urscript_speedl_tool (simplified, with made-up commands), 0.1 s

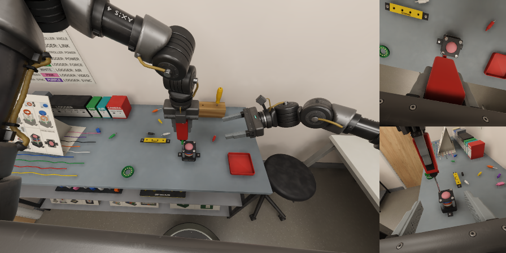R 147 435 366, -93 38 4, 4 0 100, 78. L -27 416 344, -1 100 0, 100 1 -4, 42. Base. Camera 1519, 0 76 65, 100 0 0

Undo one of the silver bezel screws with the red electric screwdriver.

right: speedl(in_tool([0.000, 0.000, 0.000, 0.00, 0.00, 0.00]), a=5)
right: rq_move(74)
left: speedl(in_tool([0.000, 0.000, 0.000, 0.00, 0.00, 0.00]), a=5)
left: rq_move(181)
set_base([0.000, 0.000, 0.00])
